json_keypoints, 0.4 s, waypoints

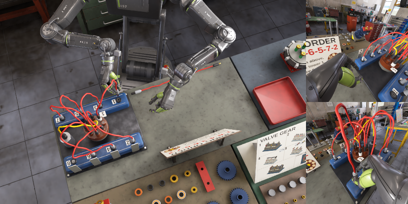R 527 -12 151, 37 56 -75, 84 -54 1, 4, tips 15 34 124, 15 60 126, 7 45 62, -11 43 56, -22 42 51. L 592 171 170, 14 -69 -71, -98 -20 0, 10, tips 16 -29 124, 15 -65 125, 7 -43 74, -10 -40 66, -22 -39 60. Base. Camera 1118 253 1458, -39 -6 -92, -14 99 0
{"right": {"points": [483.1, -78.5, 240.3, 517.3, -5.4, 150.7, 537.2, -18.2, 151.0], "thumb": [14.7, 33.8, 124.1], "index": [15.4, 59.9, 126.3], "middle": [6.7, 44.9, 62.1], "ring": [-10.5, 43.2, 55.7], "little": [-21.9, 42.1, 50.7]}, "left": {"points": [575.3, 254.4, 254.4, 577.5, 168.1, 169.6, 607.2, 174.1, 169.7], "thumb": [15.6, -28.9, 124.5], "index": [15.0, -65.2, 125.2], "middle": [6.7, -43.2, 74.0], "ring": [-9.9, -40.2, 66.2], "little": [-21.6, -39.1, 59.8]}, "base": [0.0, 0.0, 0.000]}

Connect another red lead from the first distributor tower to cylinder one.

{"right": {"points": [488.6, -79.5, 210.4, 524.3, -7.1, 121.0, 541.2, -17.8, 121.3], "thumb": [15.7, 46.8, 120.1], "index": [17.4, 46.9, 122.3], "middle": [6.6, 44.9, 62.8], "ring": [-10.8, 43.5, 55.5], "little": [-21.3, 41.4, 51.2]}, "left": {"points": [576.6, 252.3, 254.7, 578.2, 165.9, 170.1, 607.9, 171.7, 170.2], "thumb": [15.5, -29.0, 124.4], "index": [14.8, -65.7, 124.9], "middle": [6.6, -43.6, 73.4], "little": [-21.4, -39.1, 59.8]}, "base": [0.1, -0.1, 0.000]}
